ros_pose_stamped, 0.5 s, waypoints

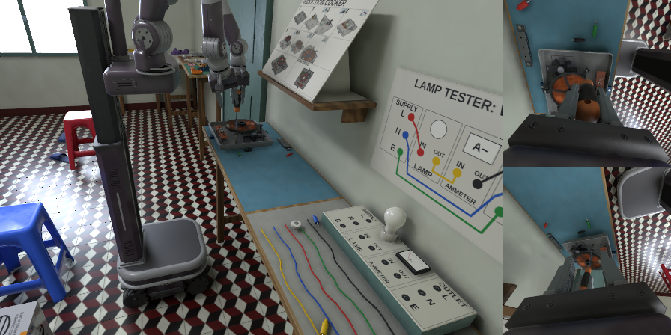R 311 -227 269, 30 33 -90, -95 18 -25, 48. L 398 -38 213, -1 1 -100, -99 13 1, 32. Base. Camera 40 -1300 603, 29 82 -49, 95 -31 5
right_pose: {position: {x: 0.3107, y: -0.2267, z: 0.2692}, orientation: {x: -0.639, y: 0.735, z: 0.025, w: 0.225}}
right_gripper: {position: 0.0483}
left_pose: {position: {x: 0.3979, y: -0.0384, z: 0.2125}, orientation: {x: 0.661, y: -0.750, z: -0.004, w: 0.000}}
left_gripper: {position: 0.0325}
base: {forward: 0.0000, left: 0.0000, turn_left: 0.000}

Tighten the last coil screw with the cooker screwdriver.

right_pose: {position: {x: 0.3108, y: -0.2267, z: 0.2691}, orientation: {x: -0.638, y: 0.736, z: 0.025, w: 0.225}}
left_pose: {position: {x: 0.3963, y: -0.0384, z: 0.2048}, orientation: {x: 0.399, y: -0.917, z: -0.003, w: -0.001}}
left_gripper: {position: 0.0229}
base: {forward: 0.0000, left: -0.0001, turn_left: 0.000}
